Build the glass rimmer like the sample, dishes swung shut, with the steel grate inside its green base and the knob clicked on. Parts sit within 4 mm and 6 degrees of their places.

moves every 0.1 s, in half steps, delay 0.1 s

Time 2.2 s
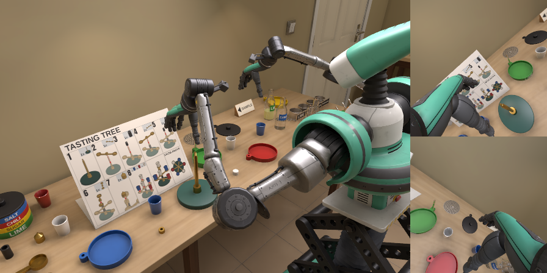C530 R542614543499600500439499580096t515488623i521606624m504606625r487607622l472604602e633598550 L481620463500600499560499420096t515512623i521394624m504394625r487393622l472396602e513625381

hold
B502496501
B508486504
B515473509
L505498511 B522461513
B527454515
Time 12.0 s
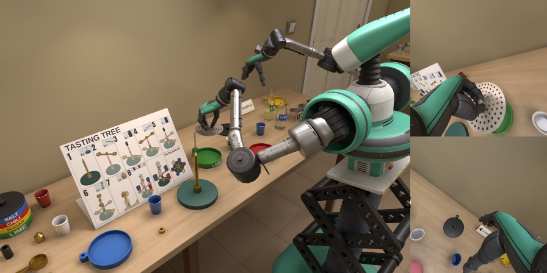C530 R550614575499600500433499574096t515488623i521606624m504606625r487607622l472604602e640598589 L499649527497600503597504478007t515465624i521442626m504444625r488449622l472446609e526639444

L480604489498480499500e516528481
L489600497500490500500e518526481
L498576499500496500500e513518486
L500544500
L501520498
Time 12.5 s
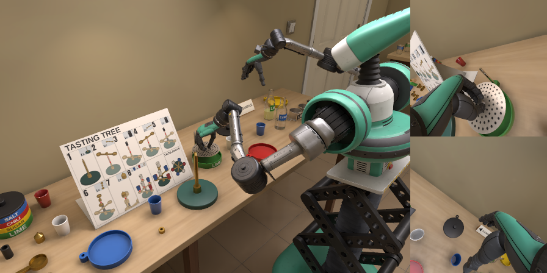C530 R550614575499600500433499574096t515488623i521606624m504606625r487607622l472604602e640598589 L495672525497600502600503491007t515465624i521442626m504444625r488449622l472446609e530645438

L502506499
hold
L500498500
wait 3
L500496500
hold
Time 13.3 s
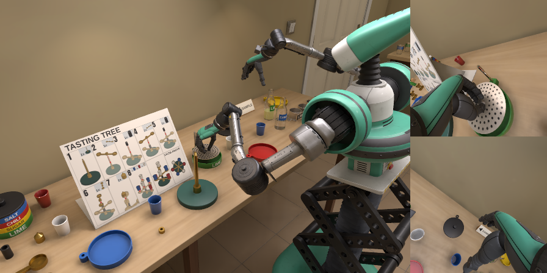C530 R550614575499600500433499574096t515488623i521606624m504606625r487607622l472604602e640598589 L495674524497600502600503491007t515465624i521442626m504444625r488449622l472446609e531645438

hold
hold
L504510499498500501500
L508522498
L506518498498500499500
L503508497
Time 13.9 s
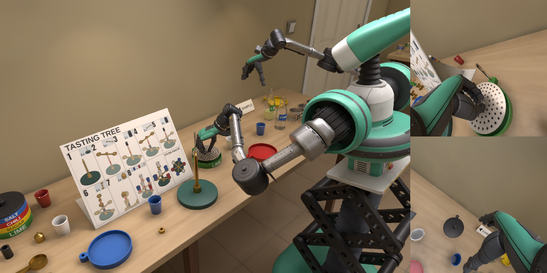C530 R550614575499600500433499574096t515488623i521606624m504606625r487607622l472604602e640598589 L496676524497600501600503491007t515465624i521442626m504444625r488449622l472446609e531646438

L501506498
L502508499
L500510500
L500512500
L500516500
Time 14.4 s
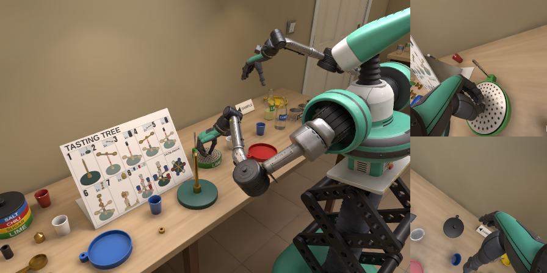C530 R550614575499600500433499574096t515488623i521606624m504606625r487607622l472604602e640598589 L496679524498600501600502491007t515465624i521442626m504444625r488449622l472446609e532647437

L502518499
L502516499
L500512500m500506497
L500506500
hold
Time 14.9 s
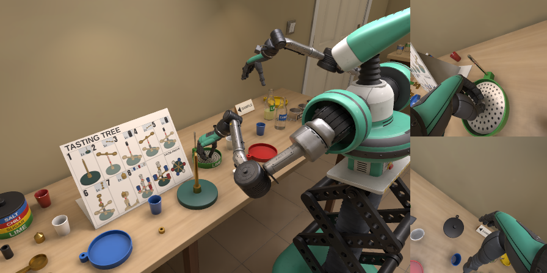C530 R550614575499600500433499574096t515488623i521606624m504606625r487607622l472604602e640598589 L496683524498600501600502491007t515465624i521442625m504444625r488449622l472446609e533648437

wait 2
Rt500497499i500504498m500502499
Rt499489495i500513494m500508496r500505498l500502499
Rt498482490i500519488m500517490r500512493l499507495
Rt502481486i500520485m500517487r500519487l498515488
Rt503486488l498516485
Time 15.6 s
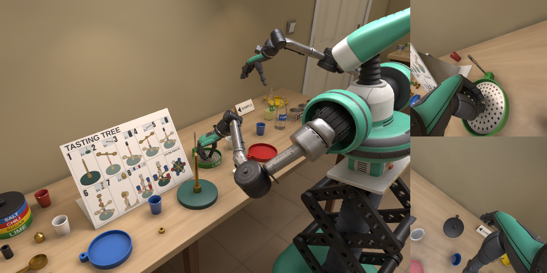C530 R550614575499600500433499574096t514477618i521617619m504615621r487612619l472607601e640598589 L496683524498600501600502491006t515465624i521442625m504444625r488449622l472446609e533648437

Rt501493493i500507493m500509492l499511489
Rt497498497r500506494
Rt499499499l499504496
R501500502 Lt502489496i500507498m501504498
R505500513500502500500l499504496 Lt501496499i500502499m500501499
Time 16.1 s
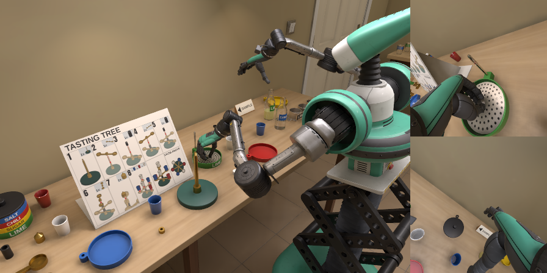C530 R550614575499600500433499574096t514464607i521630607m504630608r487630605l471620589e640598589 L496683524498600501600502491006t515465624i521442625m504444625r488449622l472446609e533648437

R513500527500504500500l499503496 L500502500t500501500i500499500m500499500r500499500l500499500
R528500553500506500500 Lt500501500m500499500r500498500l500498500
R540500574500508500500 Lt500502500i500498500m500498500r500497500l500497500
R551500592500512500500 Lt500502500i500498500m500497500r500497500l500497500
R555502599500512500500 Lt500505500i500494500m500493500r500493500l500493500
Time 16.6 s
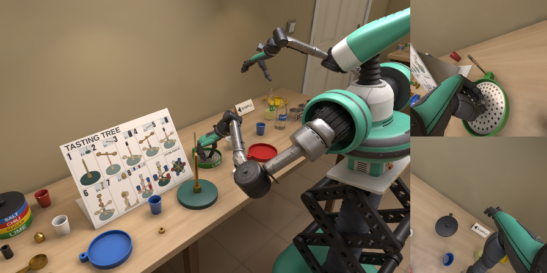C530 R555615586499600500437499577096t515463606i521630607m504631608r487631604l469625584e647599592 L496683524498600501600502491010t515467624i521441626m504442625r488447622l472444609e533648437

R556504601500512500500 L500498500t500511500i500491500m500489500r500490499l500486500
R556508601499514498500 L500496500t500512500
R556512601499514498500 L500486500t500508500r500490500l500491500
R556516601500512500500 L502472499500498500500t500501500
R555518599500512500500 L500444500500490500500t500497500
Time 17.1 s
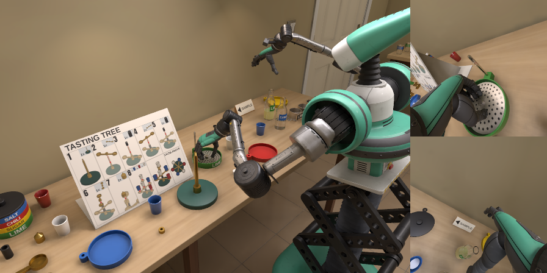C530 R570616613500600500446500584096t515463606i521630607m504631608r487631604l469625583e663601597 L496682524498600501600502491033t515479624i521431625m504431625r488435621l472430609e532648437

R552522596502512499500 L500418500500482500500
R545524583502512499500 L497412497500476500500
R539524568500510500500 L493422496498474499500e485480543
R534522559500508500500 L491428498499472498500e469448533
R531526556502508499500 L488430495500472500500e451396509
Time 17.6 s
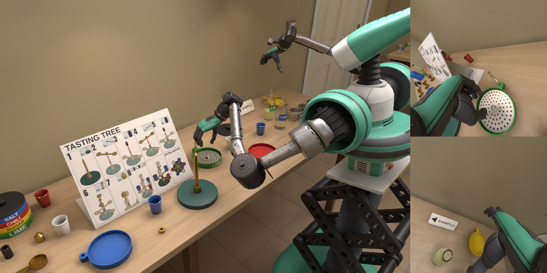C530 R583622638500600499456500590096t515463606i521630607m504631608r487631604l469625583e673604598 L496663524498600500600502508030t515476624i521431625m504430625r488430621l472428609e529644445

R531530554502508499500 L482432486500470500500e451368494
R529530554500506500500 L476432481499468498500e465368495
R532538560500506500500 L467432476499462496500e480376501
R539556568500508500500 L448428466501454498500e492384500
R539570570502510499500 L433432456501450498500e500404500
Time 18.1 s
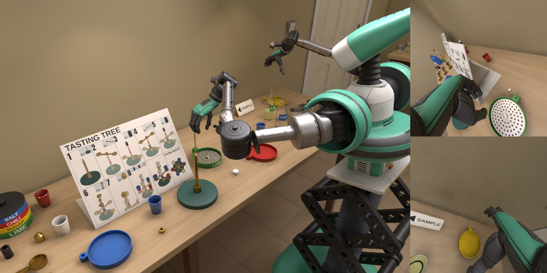C530 R592631653500600499462501592096t515463606i521630607m504631608r487631604l469625583e676607598 L490645520499600499593501538030t515476624i521431625m504430625r488430621l472428609e519613446

R536580565502510499500 L425450451501454498500e504436499
R531592556500508500500 L433472456500464500500e503466503
R525600547501506502500 L453486469500478500500e502482501
R519604534502504501500 L475494482500488500500
R513600519 L490498492
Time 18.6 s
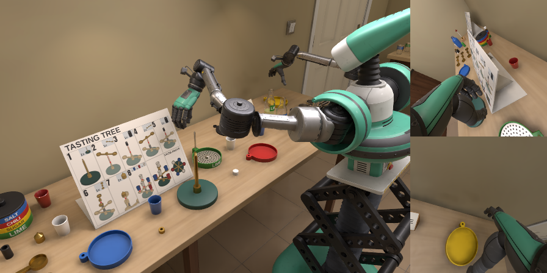C530 R600654670500600499469501595096t515463606i521630607m504631608r487631604l469625583e677615598 L473634509501600500573499569030t515476624i521431625m504430625r488430621l472428609e519597446

R509584510502502499500
R503556503
R500530500
R499512498
hold
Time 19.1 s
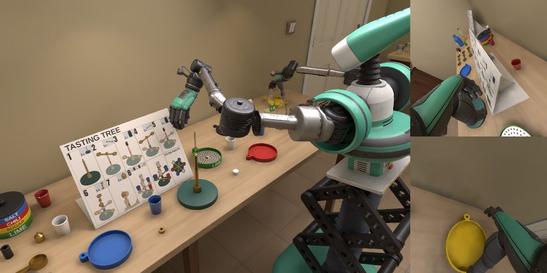C530 R602674674500600500470500595096t515463606i521630607m504631608r487631604l469625583e677621597 L472634508500600500571500570030t515476624i521431625m504430625r488430621l472428609e519597447

hold
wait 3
R500496500
hold
hold
hold
